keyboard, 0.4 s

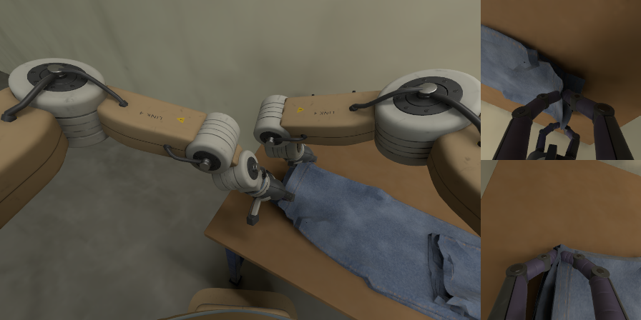R 200 468 417, 46 75 48, 86 -23 -46, 0, tips 0 -11 145, 0 6 144. L 112 468 275, 51 82 26, -82 36 45, 0, tips 0 10 145, 0 -7 144. Base. Head 3 49. Camera 1322, 0 75 66, 100 0 0

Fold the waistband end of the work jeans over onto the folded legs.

R> a1 r13 i1 j2 x1 thumb 0 2 -1 index 0 -3 -2 L> r13 index 0 1 -1
